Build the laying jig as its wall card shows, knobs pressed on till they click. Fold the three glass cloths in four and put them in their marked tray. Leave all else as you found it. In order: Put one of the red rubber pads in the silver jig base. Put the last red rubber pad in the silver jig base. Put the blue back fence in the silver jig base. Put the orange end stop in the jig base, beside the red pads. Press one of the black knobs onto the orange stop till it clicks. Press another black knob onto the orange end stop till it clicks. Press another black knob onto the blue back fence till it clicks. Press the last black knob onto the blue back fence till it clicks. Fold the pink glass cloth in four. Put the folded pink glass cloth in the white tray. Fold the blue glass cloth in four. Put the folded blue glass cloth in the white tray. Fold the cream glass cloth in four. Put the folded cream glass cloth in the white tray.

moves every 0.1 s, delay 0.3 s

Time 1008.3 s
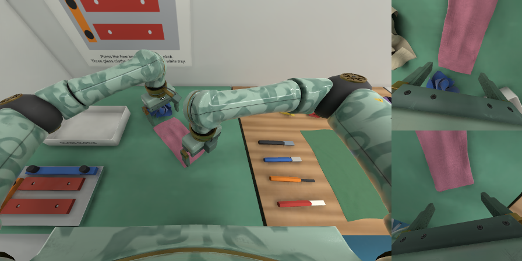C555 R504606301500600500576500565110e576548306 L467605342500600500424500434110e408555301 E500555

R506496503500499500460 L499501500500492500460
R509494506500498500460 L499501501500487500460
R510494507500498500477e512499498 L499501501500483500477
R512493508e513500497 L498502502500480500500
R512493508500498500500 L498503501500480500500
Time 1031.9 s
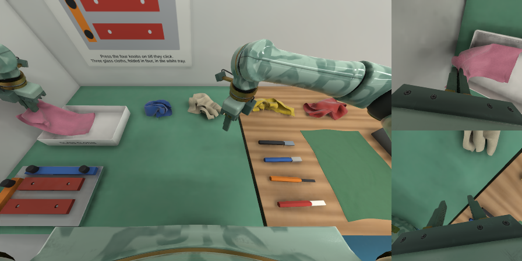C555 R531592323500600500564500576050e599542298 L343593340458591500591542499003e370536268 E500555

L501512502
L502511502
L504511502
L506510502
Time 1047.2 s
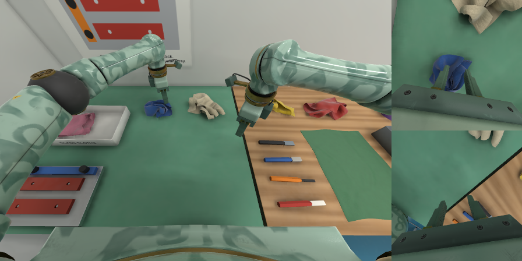C555 R540590316500600500551500586050e608541292 L464607371500600500525499403036e428546308 E500555

R508498494500495500500 L504505501501519500500
R508498494500495500500 L504506500501519500500
R508498495500495500500 L503507500501518500500
R508498495500495500500 L504507500500518500500
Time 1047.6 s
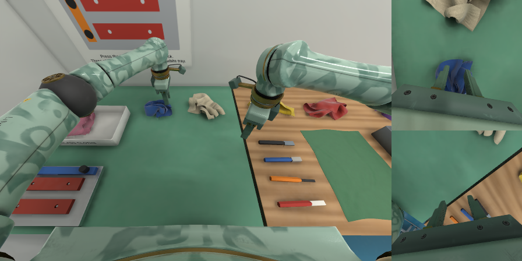C555 R543590314500600500546500589050e610541290 L466610371500600500498500400036e431549308 E500555

R507498495500495500500 L503506500500517500500
R506499495500496500500 L502505500500515500500
R504499496500497500500 L501504500501511500500e502499500
R502499498 L501502500e500498500
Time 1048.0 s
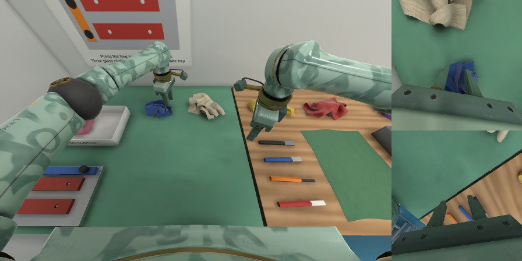C555 R546589312500600500539500592050e614541287 L467613372500600500471500404036e433551308 E500555

hold
R500500499 L500500499500500500500
hold
hold
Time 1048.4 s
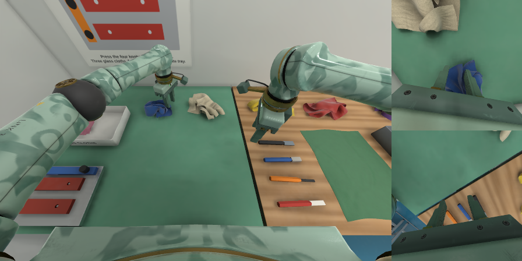C555 R548589311500600500535500594050e615541286 L468615372500600500456500410036e434551308 E500555

L500499499500497500492
L499500498500494500500
L499500497500490500500
L499501497500487500500
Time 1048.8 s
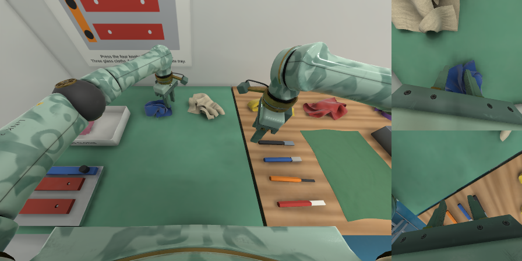C555 R548589311500600500535500594050e615541286 L468615372500600500456500410036e434551308 E500555

L499503497500489500500
L499506498500492500500
L499509499
L499510499
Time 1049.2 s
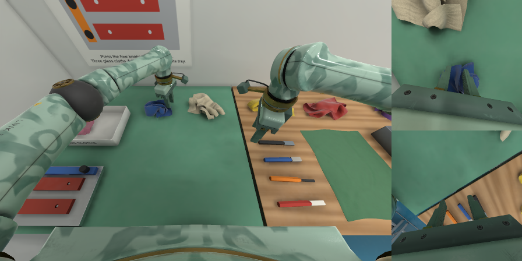C555 R548589311500600500535500594050e615541286 L468615371500600501470501405028e433551308 E500555

L499508499
L500506500500500500500
hold
hold
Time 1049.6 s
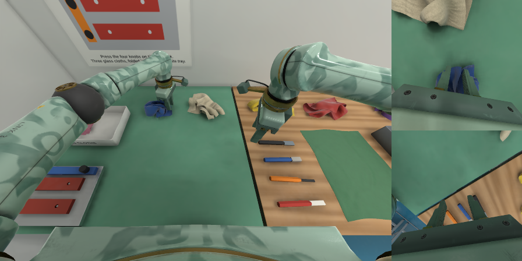C555 R548589311500600500535500594050e615541286 L467619371500600500475500403028e433553307 E500555

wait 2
L500500499500500500497
L500500499500500500496
hold
L500499500500500500497
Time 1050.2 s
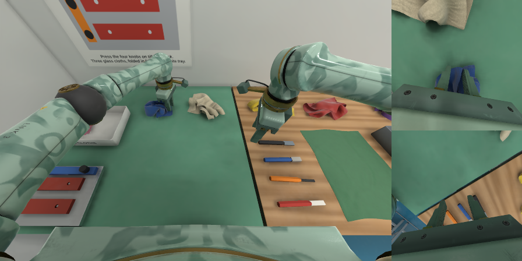C555 R548589311500600500535500594050e615541286 L467620371500600500475500403028e434554307 E500555

hold
L500499500500500500497
hold
L500499499500500500497
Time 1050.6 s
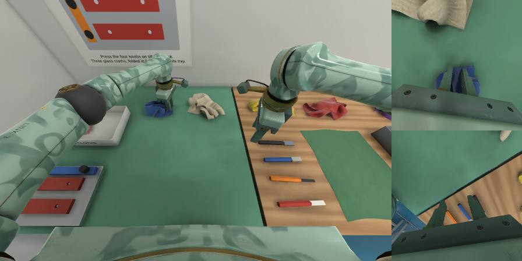C555 R548589311500600500535500594050e615541286 L467620371500600500475500403021e434554307 E500555

hold
L500499499500500500497
hold
L500500500500500500497
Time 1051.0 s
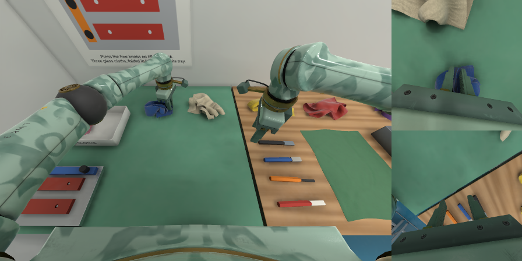C555 R548589311500600500535500594050e615541286 L467620371500600500475500403015e434554307 E500555

hold
L500500499500500500497
L500499499
hold
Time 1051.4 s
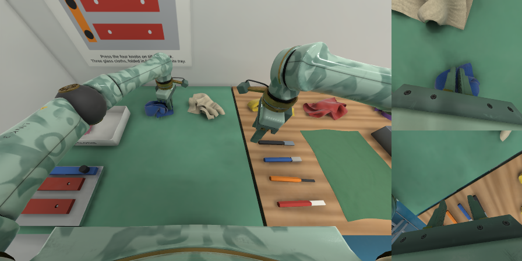C555 R548589311500600500535500594050e615541286 L467620371500600500475500403008e434554307 E500555

hold
hold
L500499500500500500496
hold
hold
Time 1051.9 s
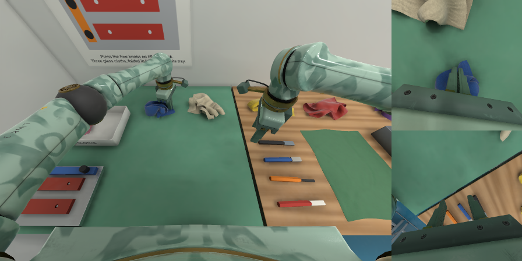C555 R548589311500600500535500594050e615541286 L467620371500600500475500403003e434554307 E500555

L500500499500500500508
hold
hold
hold
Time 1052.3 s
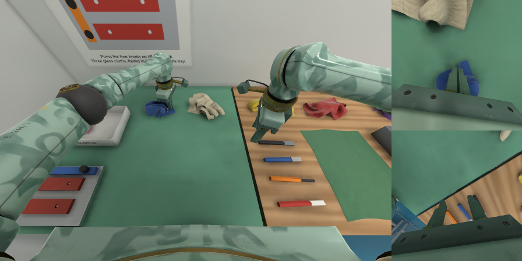C555 R548589311500600500535500594050e615541286 L467620371500600500475500403002e434554307 E500555

hold
L500493498
L500487497500499500500
L500479495500498500500
L501474494500498500500
L503471492500498500500
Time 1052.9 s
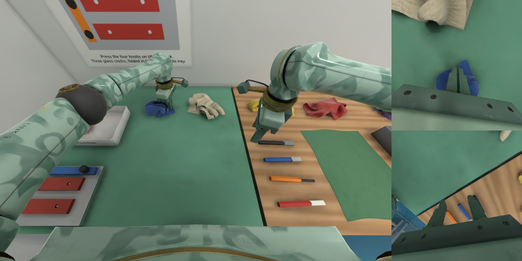C555 R548589311500600500535500594050e615541286 L467620370500600500475500403003e433554307 E500555

L503472491
L504473491499498500500
L505473490499498500500e492482501
L506473489500498500500
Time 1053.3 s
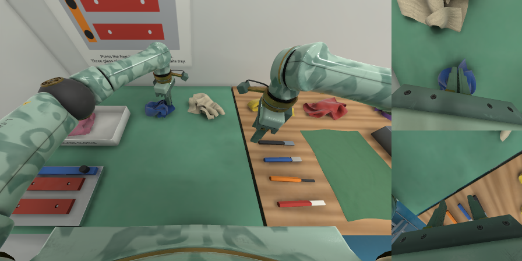C555 R548589311500600500535500594050e615541286 L468610368500600501478501402003e428549307 E500555

L506474488500497500500
L507474487499497500500
L508474487499497500500
L507474488499498500500
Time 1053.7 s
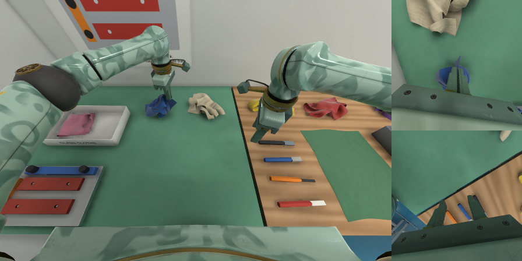C555 R548589310500600500535500594050e615541285 L470598364500600501481501402003e424542308 E500555

L507474488499498500500
L508474487500497500500
L508475486500497500500
L509476486499498500500
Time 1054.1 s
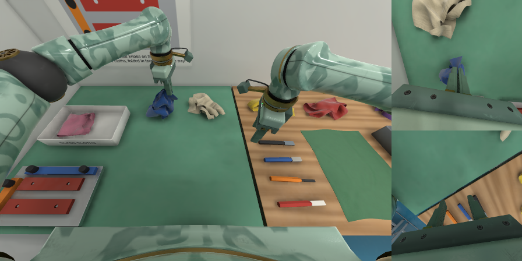C555 R548589310500600500535500594050e615541286 L473587359500600501485501401003e422536307 E500555

L510476486499498500500
L511477486500498500500
L511478484500497500500
L512479483
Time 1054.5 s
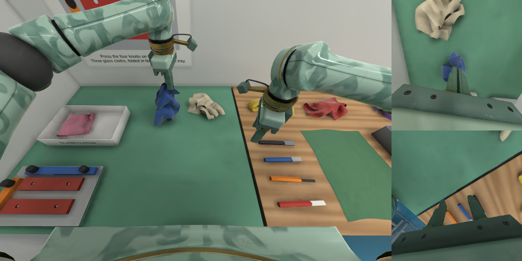C555 R548589310500600500535500594050e615541286 L476577354500600500488500401003e421529307 E500555

L512479483499498500500
L513479484499498500500
L513479484500497500500
L513480483500497500500
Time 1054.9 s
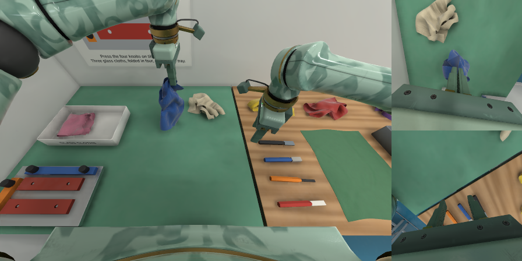C555 R548589310500600500535500594050e615541286 L481568348500600501492501400003e422522306 E500555

L513480482
L513479483500498500500
L512480484500498500500
L510484487499498500500
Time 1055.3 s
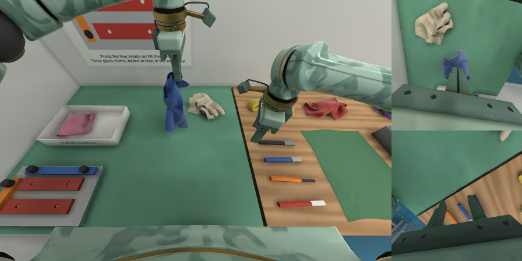C555 R548589310500600500535500594050e615541286 L487559341500600501496501400003e424514305 E500555

L507488490
L504493495500499500500
hold
hold
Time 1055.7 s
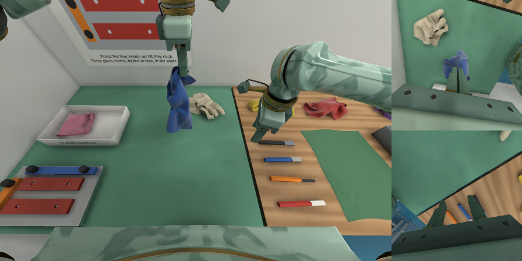C555 R548589310500600500535500594050e615541286 L492551335500600500499500400003e427507303 E500555

hold
hold
hold
hold
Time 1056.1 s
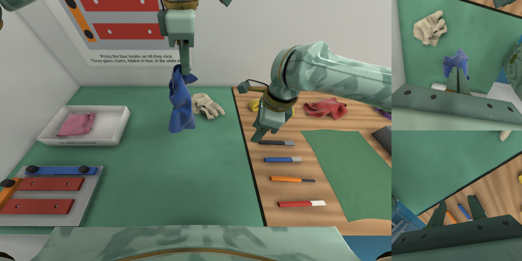C555 R548589310500600500535500594050e615541286 L493550333500600500499500400003e428506302 E500555

hold
hold
hold
hold
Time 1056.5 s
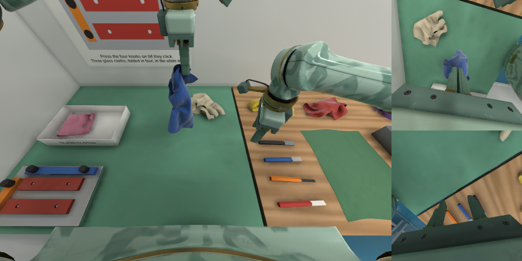C555 R548589310500600500535500594050e615541286 L493550333500600500499500400003e428506302 E500555

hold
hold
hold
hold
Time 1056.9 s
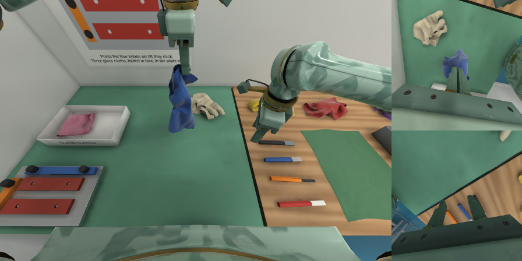C555 R548589310500600500535500594050e615541286 L493550333500600500499500400003e428506302 E500555

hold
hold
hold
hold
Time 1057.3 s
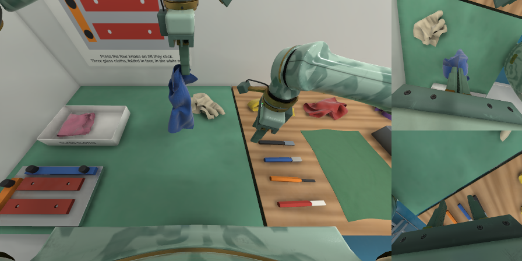C555 R548589310500600500535500594050e615541286 L493550333500600500499500400003e428506302 E500555

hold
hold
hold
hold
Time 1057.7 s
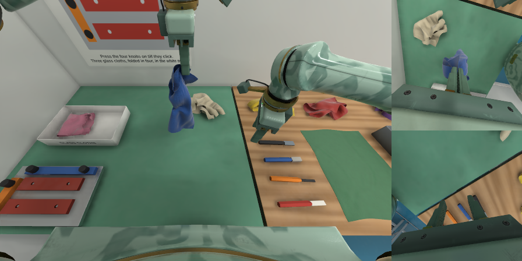C555 R548589310500600500535500594050e615541286 L493550333500600500499500400003e428506302 E500555

R496495502501500502509 L499500500500501499500
R492490504502501505500 L499501501500503498500
R486485506503501509500 L498502502499505497500
R483482508505502511500 L498502503499506497500
